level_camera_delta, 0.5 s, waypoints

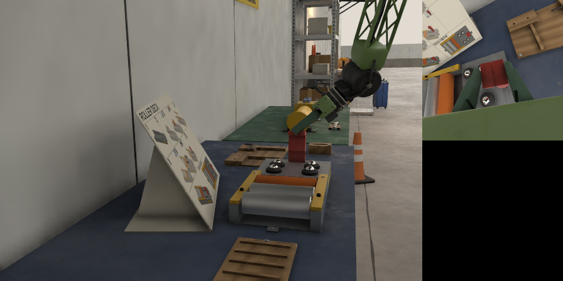R 246 245 1265, -74 65 14, 30 14 94, 47. Base. Camera 384, -1 21 98, 100 3 0

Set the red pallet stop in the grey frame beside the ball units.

R502503504500500500490 B500500500
